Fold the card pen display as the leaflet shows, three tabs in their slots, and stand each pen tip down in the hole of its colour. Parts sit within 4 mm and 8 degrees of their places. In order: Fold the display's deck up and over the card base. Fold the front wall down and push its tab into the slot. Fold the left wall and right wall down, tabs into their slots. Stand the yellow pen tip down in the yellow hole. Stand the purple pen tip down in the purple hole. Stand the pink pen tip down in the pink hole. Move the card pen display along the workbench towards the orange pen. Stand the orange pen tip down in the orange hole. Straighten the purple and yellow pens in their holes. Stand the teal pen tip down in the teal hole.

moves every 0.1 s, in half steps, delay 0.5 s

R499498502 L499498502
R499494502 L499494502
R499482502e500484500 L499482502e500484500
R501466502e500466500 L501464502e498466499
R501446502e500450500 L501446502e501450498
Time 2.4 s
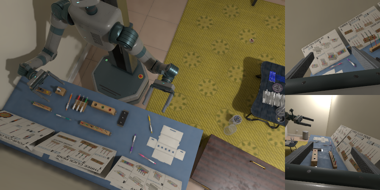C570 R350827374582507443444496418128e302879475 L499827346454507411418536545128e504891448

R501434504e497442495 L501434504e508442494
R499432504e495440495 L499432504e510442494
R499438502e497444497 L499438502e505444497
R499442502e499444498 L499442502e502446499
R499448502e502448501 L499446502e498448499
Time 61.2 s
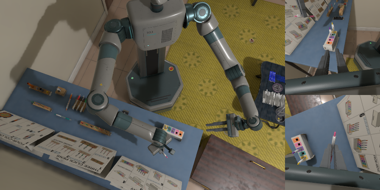C570 R514840287512597477417497444009e432752336 L581846319418558503503500600020e629823401

R556504567432560490500
R552520568428562497500
R546534568431560502500e715610526
R539546561438554508500e708578542
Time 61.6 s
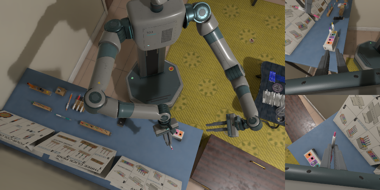C570 R524834297514584447404498471009e438753335 L581846319418558503504500600020e629823401

R529554552447546510500e711532564
R522558539456540511500e695508576
R514558525466532509500e647516569
R509556513475524508500e599532556
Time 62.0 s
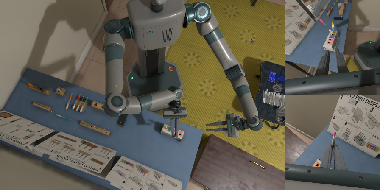C570 R532835308495558419400499505009e470767335 L581846319418558503503500600020e629823401

R503540505486514505500
R501522502
R501508502
hold
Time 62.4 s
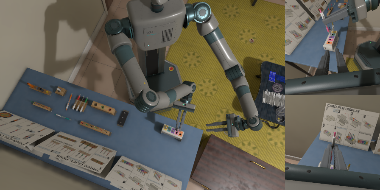C570 R537845316470531410405499531009e504772347 L581846319418558503503500600020e629823401

hold
hold
hold
R501514502
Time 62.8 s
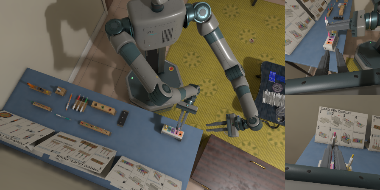C570 R538851316462522410408500539009e511776352 L581846319418558503503500600020e628823401

R502526501
R504540501
R504546501e484544498
R503560503e481564501
R501568502e481568503
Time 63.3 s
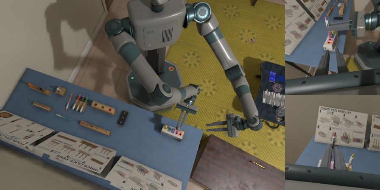C570 R538851317462522410408500539009e511777352 L581846319418558503503500600020e629823401

R499566502
R501556502
R501536502
hold
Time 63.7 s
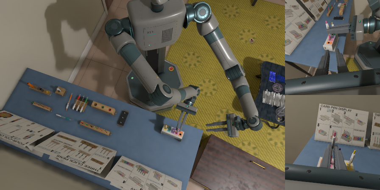C570 R538858316461522410408500539009e511784353 L581846319418558503503500600020e629823401

hold
hold
hold
hold
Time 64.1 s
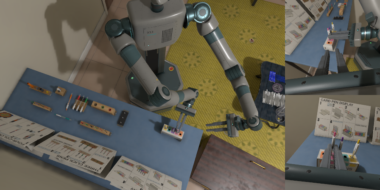C570 R538867316462522410408500539009e511793356 L581846319418558503503500600020e629823401

R501502502500500500510
R501502502500500500504
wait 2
R507496512
R516492531
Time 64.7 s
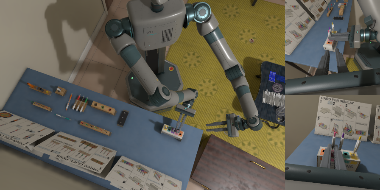C570 R538868316462522410408500539009e511793356 L581846319418558503503500600020e629823401

R521474545502498499500e516472502
R518444546504492499500e509432488
R509434534504490499500e501416480
R503452519
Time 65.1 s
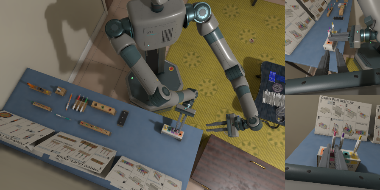C570 R538869317462522410408500539013e511793356 L581846319418558503503500600020e629823401

hold
R501494502500500500500
R501500502
hold
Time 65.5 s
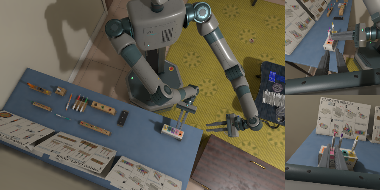C570 R541863323464524410407500537013e514786356 L581846319418558503503500600020e629823401

R501494504502498501540
R496460507509484498540e456450463
R491420512518466495540
R480398511529448493531
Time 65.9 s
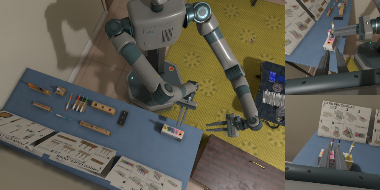C570 R541858324467525409406500534013e514782355 L581846319418558503503500600020e628823401

R472400511535436495500
R466416511539428500500
R461436512541424503500e313330455
R458456511542424507500e292342472
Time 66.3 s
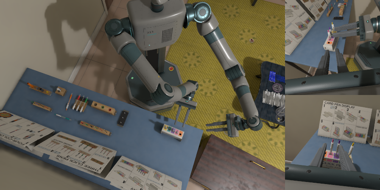C570 R540855325471528408405499530056e510776351 L581846319418558503503500600020e629823401

R455472513542424512500
R453488512541424517500e253400501
R449500513538422521500e242440512
R445516510537420525500e257470525
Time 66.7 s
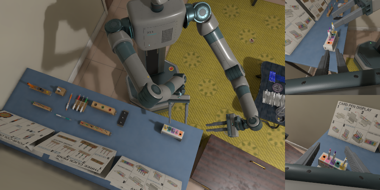C570 R535840326505546411400499494084e488748341 L581846319418558503504500600020e629823401

R444532509534420528500e305480532
R451548505528428526500e372490527
R461562506521440522500e436498514
R468572502517450521500e475510501
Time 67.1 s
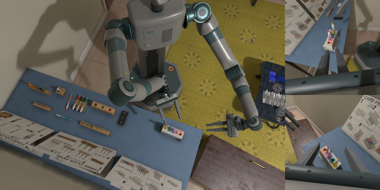C570 R528835327535566434412499452084e453729340 L581846319418558503503500600020e629823401

R482592497512462518500e484554483
R500612492507474512500e481606470
R515612490e482628468
R524594490501494502500e484620475
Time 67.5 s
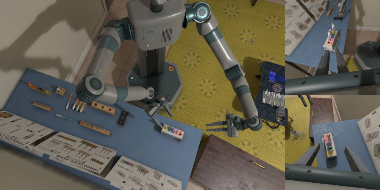C570 R518841328545582465441499420084e431726343 L581846319418558503503500600020e629823401

R521560493e481584486
R513530497e483548495
Re485522500
hold
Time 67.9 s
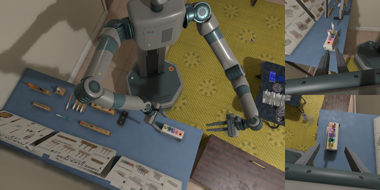C570 R516857327543588480459500409084e430738339 L581846319418558503503500600020e629823401

hold
R511518499e488528499
R520534495e486552496
R527550493e489576495
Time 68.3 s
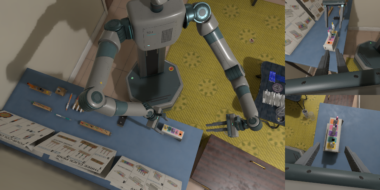C570 R519866325543588482461500408084e430749337 L581846319418558503503500600020e629823401

R531556492e493586496
R529558491e492586498 Le491498489
R529556491e491588502
R525552490e491578504
